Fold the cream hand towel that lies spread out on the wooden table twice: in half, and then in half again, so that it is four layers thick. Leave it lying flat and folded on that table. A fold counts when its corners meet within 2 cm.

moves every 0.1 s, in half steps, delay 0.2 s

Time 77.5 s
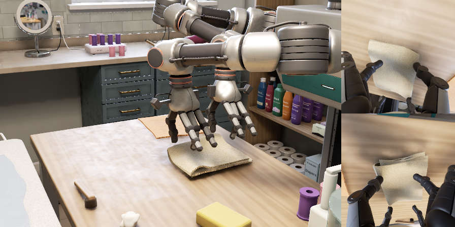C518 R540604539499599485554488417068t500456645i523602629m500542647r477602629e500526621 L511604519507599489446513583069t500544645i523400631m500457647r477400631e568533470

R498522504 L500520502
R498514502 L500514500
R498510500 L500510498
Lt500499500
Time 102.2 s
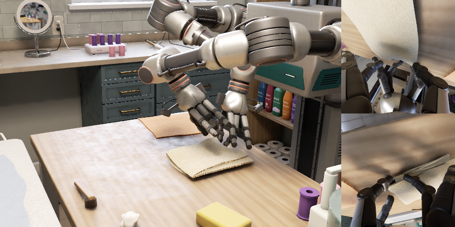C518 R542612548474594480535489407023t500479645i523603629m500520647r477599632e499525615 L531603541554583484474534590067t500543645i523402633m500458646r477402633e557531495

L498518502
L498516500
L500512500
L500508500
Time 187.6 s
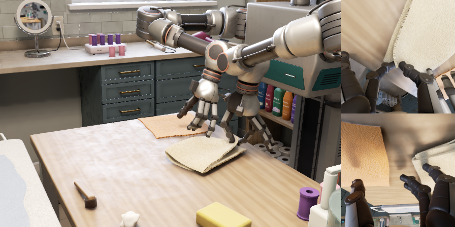C518 R520607567466593483544500410083t500410637i523561647m500512647r477520646e485537641 L550608541487599505408486537004t500510645i523399630m500489646r477399630e589517470

Lm500484503
Lm500484503
Lm500486501
Lm500487500
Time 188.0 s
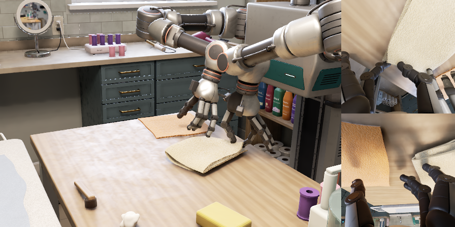C518 R520607567466593483544500410083t500410637i523561647m500512647r477520646e485537641 L550608541487599505408486537020t500507643i523399630m500469650r477399630e589517470

Lm500488499
Lm500489498
Lm500489498
Lm500489498
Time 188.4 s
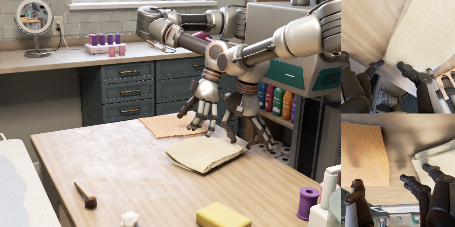C518 R520607567466593483544500410083t500410637i523561647m500512647r477520646e485537641 L550608541487599505408486537033t500506643i523399630m500455649r477399630e589517470

hold
R500500500 L500498500t500515502i500499499m500516499r500499499
R500492500e500488500 L500486500t500529502m500513499
R500484500e502480498 L502474498t500535502m500506499
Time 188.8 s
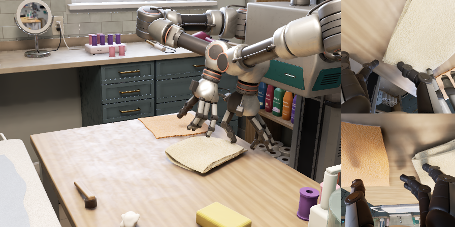C518 R520607567466593483544500410083t500410637i523561647m500512647r477520646e485537641 L550608541487599505408486537040t500508643i523399630m500450647r477399630e589517470

R502478502 L509464493t500534500m500491499
R502474502 L517462485t500530499m500485500
R504474504 L531466473t500525499m500482500
R507474507 L544470462t500521500m500481500e579492471
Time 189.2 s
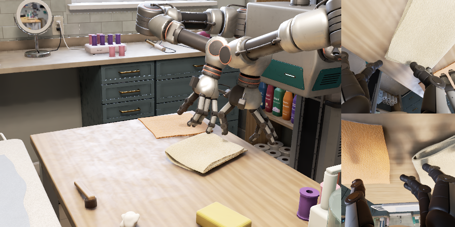C518 R520602568466593483544500410083t500410637i523561647m500512647r477520646e485533641 L552601540487599505408486537075t500545646i523398629m500452647r477398629e595514468

R509478509 L544478462t500522500m500481500e579498473
R509484509 L537486469t500515500m500486499e566506478
L522494482t500510500m500492500e537506489
Lt500506499e512500495
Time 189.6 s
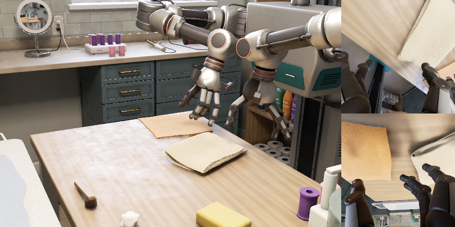C518 R522597569466593483544500410083t500410637i523561647m500512647r477520646e485530642 L561596532487599505408486537124t500570646i523398629m500429647r477398629e611514462

hold
L498502500500500500500
Rt500499499
Rt500500501i500502500m500509503r500508503
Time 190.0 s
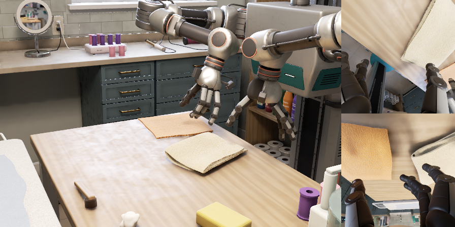C518 R522597570466593483544500410083t500410637i523561647m500512647r477520646e485530642 L562596531487599505408486537126t500576645i523398629m500426647r477398629e613514462

Rt500506504i500506500m500524504r500525505
Rt500510506i500510500m500546504r500535504
Rt500513507i500506500m500543500r500542498
Ri500504500m500539495r500528496
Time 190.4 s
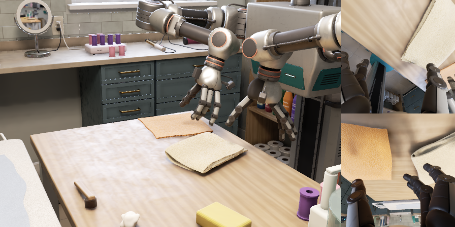C518 R522597569466593484544500410102t500414640i523567647m500533652r477541652e485530642 L562596531487599505408486537126t500576645i523398629m500426647r477398629e613514462

Rt500507503i500504499m500524494r500519495
Ri500504500m500514496r500511497
hold
R498500500502498500500
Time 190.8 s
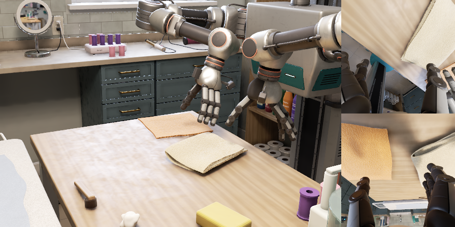C518 R522597569466593484544500410126t500424645i523573646m500572647r477571647e485530642 L562596531487599505408486537126t500576645i523398629m500426647r477398629e613514462

R495498493504494496500
R487494487509490493500
R480492480513486489500
R474492476517482487500
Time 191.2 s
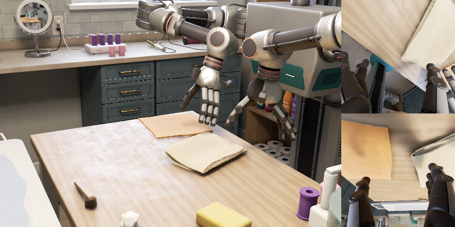C518 R521597568469594486548502412126t500425645i523574647m500573647r477575646e485529642 L562596531487599505408486537126t500576645i523398629m500426647r477398629e613514462

R472496475517480485500
R474498476517478485500
R474502480517478485500
R476504480517480485500
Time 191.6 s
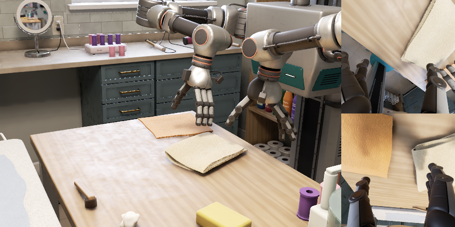C518 R515596563481598495561508421126t500424645i523574647m500574647r477575646e486528641 L562596531487599505408486537126t500576645i523398629m500426647r477398629e613514462

R479508484517482487500
R485512489515486491500
R489516489508490495500
R491522493504494496500
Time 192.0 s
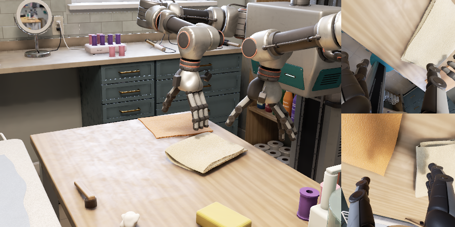C518 R511598560491599505572511431126t500424645i523574647m500574647r477575646e487529637 L562596531487599505408486537126t500576645i523398629m500426647r477398629e613514462

R492526497
R496526500
R500524500
R500522502
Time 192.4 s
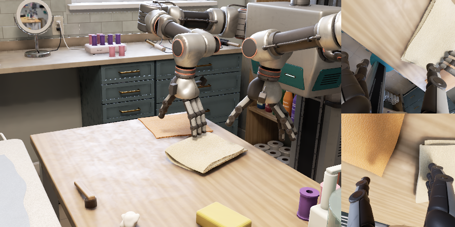C518 R509603559492599507574511433126t500424645i523574647m500574647r477575646e487532635 L562596531487599505408486537126t500576645i523398629m500426647r477398629e613514462

R498518502
R498514502
R498512502
R500508500r500499500
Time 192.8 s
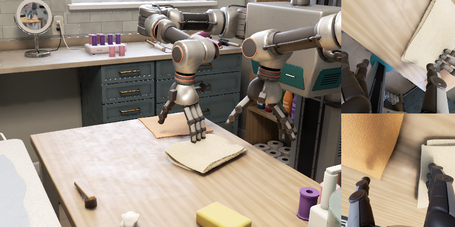C518 R509607559492599507574510433126t500424645i523574647m500573647r477574646e487535636 L562596531487599505408486537126t500576645i523398629m500426647r477398629e613514462

Rm500501500 L500500500
hold
R500504500
Ri500500499
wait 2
R500506500
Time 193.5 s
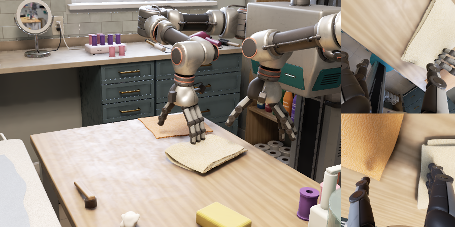C518 R509607559493600506574510433126t500424645i523574646m500573647r477574646e487535636 L562596531487599505408486537126t500576645i523398629m500426647r477398629e613514462

R500510500m500502499
Ri500500501
R500504500r500499501
R500492498
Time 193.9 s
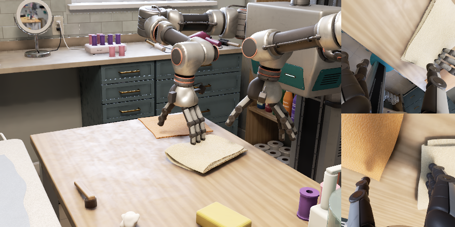C518 R509608559493600506574510433126t500424645i523574646m500573647r477574646e487536636 L562596531487599505408486537126t500576645i523398629m500426647r477398629e613514462

R498478496r500499501e505478490
R491468489
R482464478
R465470461m500499500
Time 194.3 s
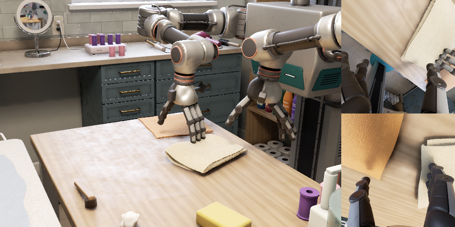C518 R508604558492599507574510433126t500424645i523574647m500575646r477574647e487533635 L562596531487599505408486537126t500576645i523398629m500426647r477398629e613514462

R452482448
R452500448r500501499
R461514458
R476524476
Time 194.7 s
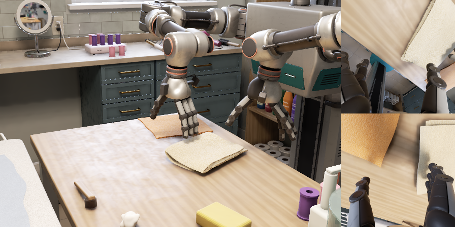C518 R500600550493599507574510433126t500424645i523574647m500574646r477573647e490532628 L562596531487599505408486537126t500576645i523398629m500426647r477398629e613514462

R489528491
R496528498
R500524500
R500518500
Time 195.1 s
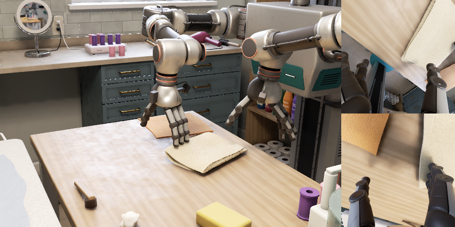C518 R496605545492599507574511433126t500424645i523574647m500574646r477574646e491536625 L562596531487599505408486537126t500576645i523398629m500426647r477398629e613514462

R500514500
hold
hold
hold
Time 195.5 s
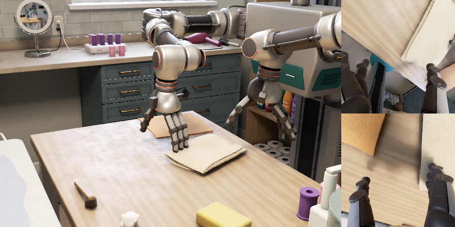C518 R496608545492599507574510433126t500424645i523574647m500574646r477574646e491538626 L562596531487599505408486537126t500576645i523398629m500426647r477398629e613514462

Rr500500501
Ri500500499m500501500
R500496500e503490494
R502486500m500501501e502484496
R502474502e502478500
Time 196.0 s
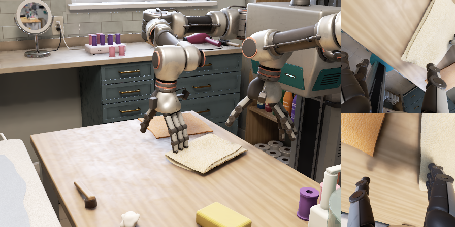C518 R496607545493600507574510433126t500424645i523574646m500574646r477575647e491537626 L562596531487599505408486537126t500576645i523398629m500426647r477398629e613514462

R504460504r500499500e500476504
R508452519i500500501m500499500e495470516
R517452536e489466529
R529460557e484470547
